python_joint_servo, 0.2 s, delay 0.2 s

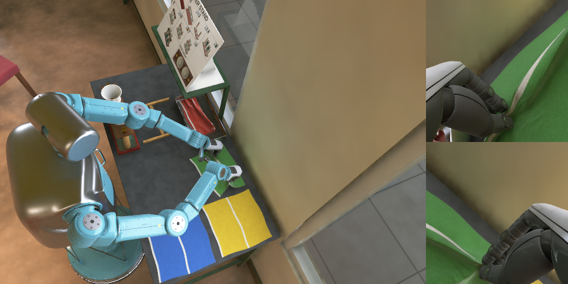R joints 64 12 -60 56 29 -60 43, 662 -120 81, 1 0 -100, 100 -1 1, 0, tips 15 28 124, 20 41 122, 5 40 122. L joints 72 -2 -96 32 47 -42 58, 656 52 17, 1 0 -100, -100 0 -1, 0, tips 17 -38 125, 24 -50 126, 4 -46 125. Torso joints 358. Base. Camera 203 -610 1500, 28 42 -86, 92 -39 10
right.servo_j([1.121, 0.208, -1.054, 0.970, 0.499, -1.051, 0.746])
right.gripper.move(0.000)
right.move_thumb(0.015, 0.028, 0.124)
right.move_index(0.020, 0.041, 0.122)
right.move_middle(0.005, 0.040, 0.122)
left.servo_j([1.261, -0.043, -1.679, 0.558, 0.828, -0.730, 1.011])
left.gripper.move(0.000)
left.move_thumb(0.017, -0.038, 0.125)
left.move_index(0.024, -0.050, 0.126)
left.move_middle(0.004, -0.046, 0.125)
torso.move(0.358)
base.move(0.000, 0.000, 0.000)

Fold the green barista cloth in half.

right.move_thumb(0.018, 0.053, 0.115)
right.move_index(0.018, 0.028, 0.115)
right.move_middle(0.005, 0.037, 0.120)
left.servo_j([1.275, -0.015, -1.678, 0.617, 0.816, -0.757, 1.034])
left.move_thumb(0.019, -0.071, 0.111)
left.move_index(0.019, -0.030, 0.116)
left.move_middle(0.005, -0.036, 0.120)
